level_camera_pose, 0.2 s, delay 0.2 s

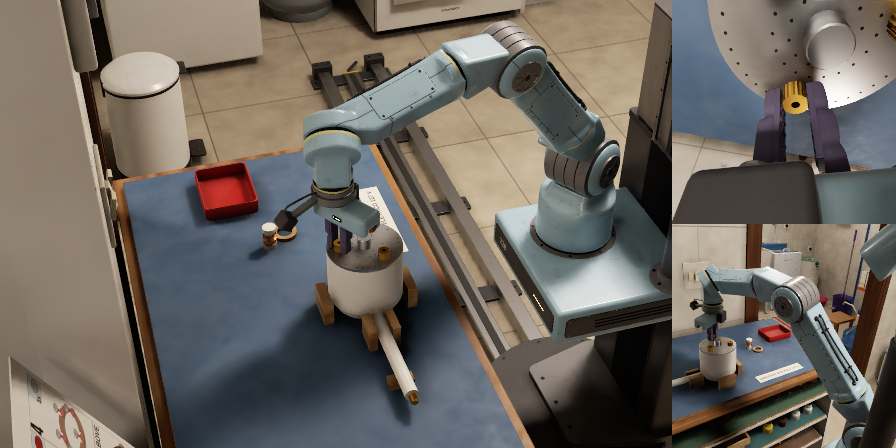R -35 1135 1376, 0 100 0, 76 0 -66, 16. Camera 2172, -2 62 78, 100 3 0
R491784594500600500576500434016

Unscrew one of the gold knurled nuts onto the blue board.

R491784593500600500599500516000
